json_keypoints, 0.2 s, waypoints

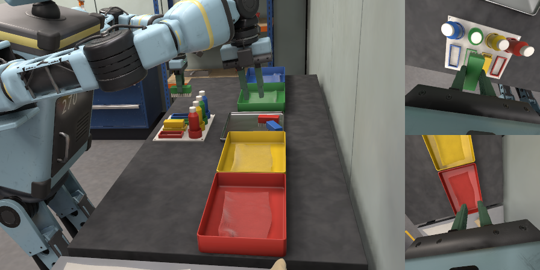R 604 -116 319, 13 -1 -99, 99 -4 13, 24. L 303 471 163, 0 1 -100, -4 -100 -1, 29. Base. Camera 632 -1043 618, -16 91 -39, 99 13 -8
{"right": {"points": [588.5, -114.6, 438.2, 582.5, -114.8, 316.3, 626.0, -116.5, 322.1]}, "left": {"points": [303.7, 470.2, 282.5, 302.2, 446.6, 162.3, 304.1, 495.8, 162.7]}, "base": [0.0, 0.0, 0.000]}

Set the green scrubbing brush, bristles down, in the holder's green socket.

{"right": {"points": [588.8, -114.6, 438.1, 582.7, -114.9, 316.2, 626.2, -116.6, 322.0]}, "left": {"points": [286.5, 476.4, 256.5, 284.9, 455.9, 136.3, 286.8, 499.2, 136.7]}, "base": [0.2, -0.1, 0.000]}
